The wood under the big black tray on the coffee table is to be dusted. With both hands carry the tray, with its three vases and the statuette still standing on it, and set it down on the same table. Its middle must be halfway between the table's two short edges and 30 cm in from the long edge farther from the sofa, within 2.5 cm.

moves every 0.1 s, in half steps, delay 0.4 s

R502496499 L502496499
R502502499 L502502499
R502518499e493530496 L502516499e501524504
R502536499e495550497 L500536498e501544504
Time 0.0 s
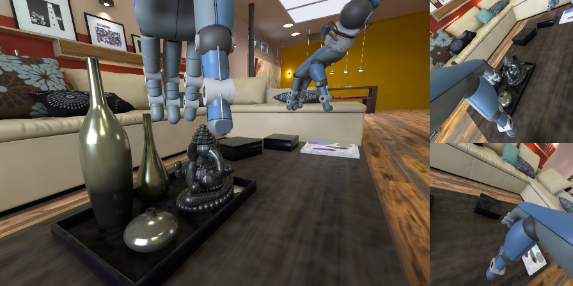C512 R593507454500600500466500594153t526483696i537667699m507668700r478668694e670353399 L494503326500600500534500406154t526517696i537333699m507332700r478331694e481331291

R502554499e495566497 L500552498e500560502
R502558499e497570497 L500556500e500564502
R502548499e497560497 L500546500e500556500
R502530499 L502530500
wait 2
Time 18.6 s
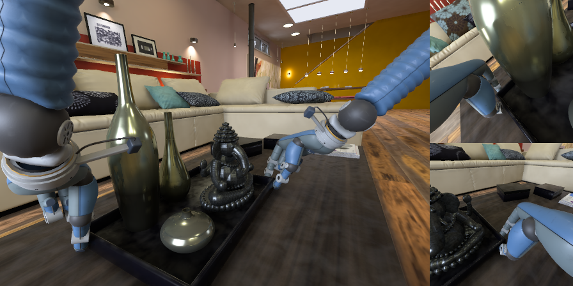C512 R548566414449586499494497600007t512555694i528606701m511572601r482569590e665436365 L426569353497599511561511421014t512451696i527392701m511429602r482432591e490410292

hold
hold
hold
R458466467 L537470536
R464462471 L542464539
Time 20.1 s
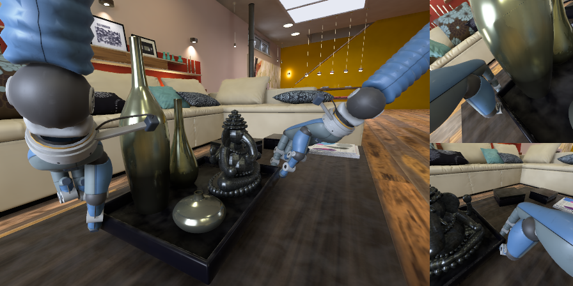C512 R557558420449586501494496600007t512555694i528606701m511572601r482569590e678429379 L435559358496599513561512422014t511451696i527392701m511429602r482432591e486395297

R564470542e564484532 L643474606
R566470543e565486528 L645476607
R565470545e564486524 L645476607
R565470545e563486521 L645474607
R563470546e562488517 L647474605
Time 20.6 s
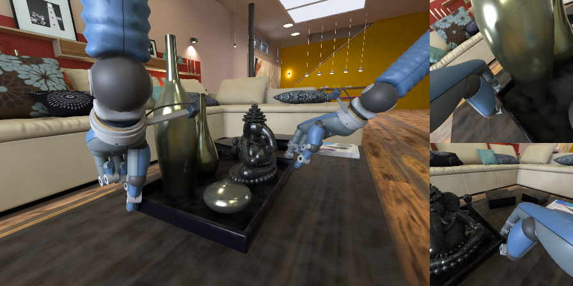C512 R575556432449586501494496600007t512555694i528606701m511572601r482569590e694426388 L452556371497599513561512421014t511451696i527392701m511429602r482432591e492390310

R563472544e558490514 L646476605
R562476544e556496507 L644478602
R558480543e549502501 L641482600
R550486539e542510496 L633488596
R543492535e533520490 L628496592
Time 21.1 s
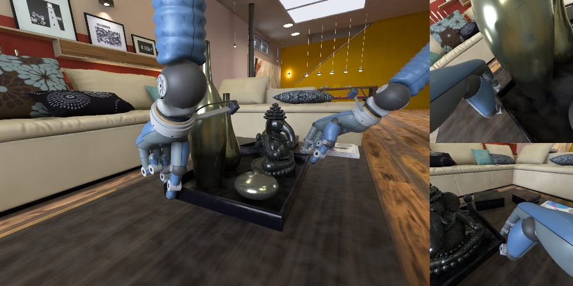C512 R596556445449586500494496600007t512555694i528606701m511572601r482569590e710422394 L473556385497599513561512421014t511451696i527393701m511429602r482432591e503389324

R534500529e523528483 L619502586
R525506525e514536477 L611508578
R513508515e503542472 L600508571
R502508509e497546468 L588508562
R488508499 L576506553
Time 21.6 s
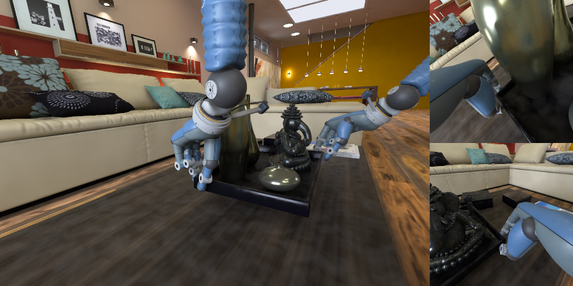C512 R615558457448586500493496600007t512555694i528606701m511572601r482569590e721422394 L492559398497599512560512421014t511451696i527393701m511429602r482432591e516392335

R475506492 L563504546
R464502485 L550502539
R455498481 L542500533
R452496478 L538494530
R448492477 L537492527505504497500
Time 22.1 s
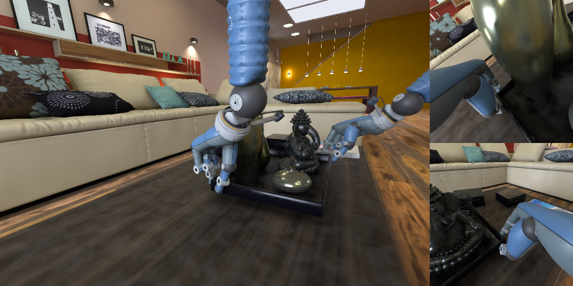C512 R626564464448586499493497600007t513555694i528606701m511572601r482569590e724428390 L502565405497599512560511421014t511451696i527393701m511429602r482432591e525399338

R448492475501494506500 L537490527
R448488475 L534492529503504497500
R446488475499494506500 L534494529501504496500
R446490475 L535498527501504494500
L535500525
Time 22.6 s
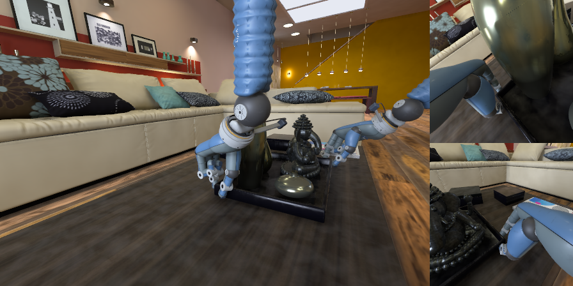C512 R628569465449586500493496600007t513555694i528606701m511572601r482569590e722433387 L504570406498599512560511421014t511451696i527392701m511429602r482432591e527404338

R447490473
hold
L538498523503504497500
hold
hold
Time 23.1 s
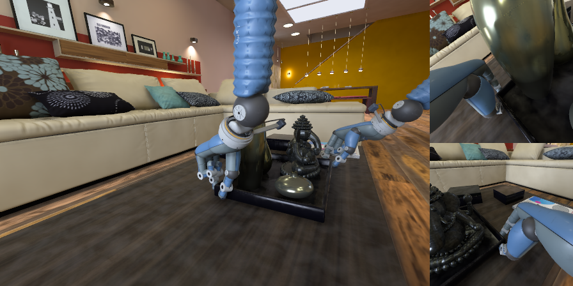C512 R628569466449586499494497600007t513555694i528606701m511572601r482569590e721433386 L504570407498599511560510421015t511452696i528394701m511429602r482432591e527404337

hold
R454490477t511513497i504474492 L530498520t516477494i505531490m500499500
R463492481t504504499i501491498 L525498516t514489498i503519494m500500503r500501503
R473492485t500499500i500501500 L520498511t514511502i500495499m500501512r500503510
R484492490t501498500i500502500 L513496505t512526502i499478499m500501510r500502511
